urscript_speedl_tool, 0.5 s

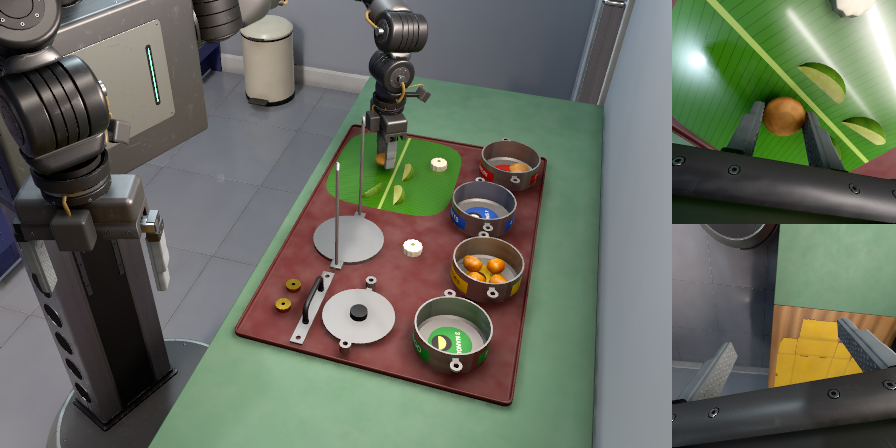R -243 506 510, 0 100 0, 100 0 2, 110. L 115 834 1221, 0 100 0, 26 0 -97, 43. Base. Camera 867, 0 64 77, 100 -1 0

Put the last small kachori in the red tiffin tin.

speedl(in_tool([0.000, 0.000, 0.000, 0.00, 0.00, 0.00]), a=5) # right
rq_move(0) # right
speedl(in_tool([0.134, 0.040, -0.081, -0.01, 0.00, 0.72]), a=5) # left
rq_move(159) # left
set_base([0.000, 0.000, 0.000])
